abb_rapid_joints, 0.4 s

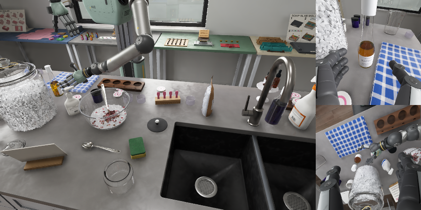R joints 130 18 -104 117 -71 33 100, 411 -30 1296, 0 0 -100, 0 100 0, 126, tips 0 -75 145, 23 74 147, 0 74 147, -23 74 147. L joints 51 36 -107 102 19 -11 143, 491 -74 1000, 47 -81 -35, -86 -50 0, 95, tips 0 58 145, 23 -56 147, 0 -55 146, -23 -54 146. Torso joints 930. Base. Camera 1113 936 1597, -69 -38 -62, -47 88 -3
T_ROB_R: MoveAbsJ [129.7,17.7,-104.3,117.1,-70.8,32.7,100.1], vmax, fine, tool0;
T_ROB_R: g_MoveTo 126.1;
T_ROB_R: Set_thumb [0.0,-75.3,145.1];
T_ROB_R: Set_index [23.0,73.6,146.7];
T_ROB_R: Set_middle [0.0,73.6,146.7];
T_ROB_R: Set_ring [-23.0,73.6,146.7];
T_ROB_L: MoveAbsJ [51.1,36.3,-107.0,101.9,18.6,-11.0,143.3], vmax, fine, tool0;
T_ROB_L: g_MoveTo 94.9;
T_ROB_L: Set_thumb [0.0,57.8,145.3];
T_ROB_L: Set_index [23.0,-55.6,146.8];
T_ROB_L: Set_middle [0.0,-54.8,146.5];
T_ROB_L: Set_ring [-23.0,-54.0,146.2];
Set_torso [930.1];
Set_base [0.0,0.0,0.0];

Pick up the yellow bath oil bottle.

T_ROB_R: MoveAbsJ [129.7,17.7,-104.2,117.1,-70.8,32.7,100.2], vmax, fine, tool0;
T_ROB_L: MoveAbsJ [50.0,27.6,-106.5,89.8,18.4,-8.2,145.9], vmax, fine, tool0;
T_ROB_L: g_MoveTo 83.4;
T_ROB_L: Set_thumb [0.0,53.1,145.2];
T_ROB_L: Set_index [23.0,-48.9,146.8];
T_ROB_L: Set_middle [0.0,-47.2,146.5];
T_ROB_L: Set_ring [-23.0,-45.0,146.2];
Set_base [0.2,-0.1,0.0];
